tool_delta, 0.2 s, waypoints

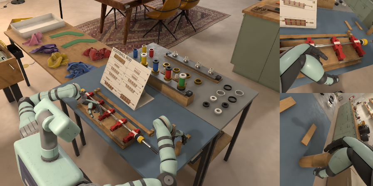R 212 1016 791, 13 96 -23, 88 0 48, 49, tips 13 8 105, 17 71 106, 4 69 105. L -255 976 973, 35 57 -74, -65 -42 -63, 33, tips 12 -8 104, 13 -70 106, 5 -37 62. Base. Camera 1089, 0 64 77, 100 0 0

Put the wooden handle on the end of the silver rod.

R506500519500500500493t500503500i500495500m500495500 L500500500500500500499t500500500i500500500m500500501 B500500500
